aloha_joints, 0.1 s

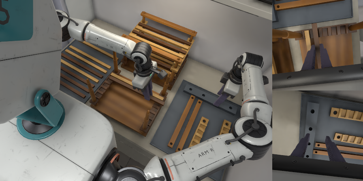R joints 101 44 -115 57 -74 80 -79, 579 -410 97, 0 0 -100, -100 1 0, 53. L joints 96 0 -99 81 -81 70 -10, 429 -122 99, 0 -21 -98, -100 0 0, 15. Torso joints 340. Base. Camera 23 -248 846, 46 22 -86, 48 -88 4
[1.668, 0.003, -1.729, 1.419, -1.409, 1.222, -0.178, 0.12, 1.762, 0.764, -2.002, 0.996, -1.293, 1.403, -1.384, 0.41, 0.340, 0.000, 0.000, 0.000]

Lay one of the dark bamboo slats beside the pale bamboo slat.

[1.667, 0.027, -1.739, 1.449, -1.417, 1.219, -0.172, 0.00, 1.763, 0.764, -2.002, 0.997, -1.294, 1.403, -1.383, 0.41, 0.340, 0.000, 0.000, 0.000]
